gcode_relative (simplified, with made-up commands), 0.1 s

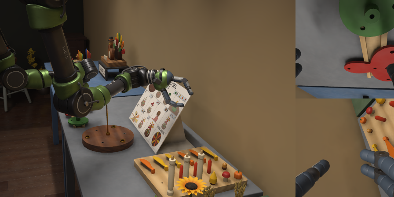R 600 -369 269, 19 -85 -50, -43 39 -82, 43, tips 0 -30 146, 12 29 146, -12 30 146. L 581 227 105, 44 20 -88, -59 80 -11, 121, tips 0 70 146, 12 -69 147, -12 -69 147. Base. Camera -458 -1070 685, 72 61 -32, 65 -76 3

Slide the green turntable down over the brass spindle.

T1 G91 G1 X0.0 Y0.0 Z0.0 A0.0 B0.0 C0.0 S42.9
T2 G91 G1 X0.0 Y0.0 Z0.0 A0.0 B0.0 C0.0 S121.2
